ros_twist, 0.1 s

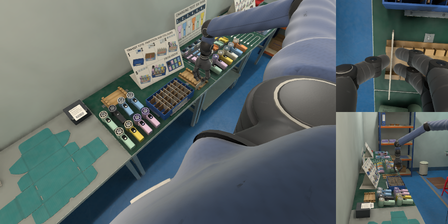R 599 -769 897, -3 -1 -100, 100 9 -3, 7, tips 0 -15 176, 15 14 178, -15 14 178. Base. Camera 109 -57 1719, 43 -35 -83, -64 -77 0

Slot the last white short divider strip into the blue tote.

twist: {linear: {x: 0.000, y: 0.000, z: -0.067}, angular: {x: 0.00, y: 0.12, z: 0.00}}
gripper: {position: 0.008}
thumb: {thumb_x: 0.000, thumb_y: 0.000, thumb_z: 0.000}
index: {index_x: 0.000, index_y: 0.000, index_z: 0.000}
middle: {middle_x: 0.000, middle_y: 0.000, middle_z: 0.000}
cmd_vel: {linear: {x: 0.000, y: 0.000}, angular: {z: 0.00}}
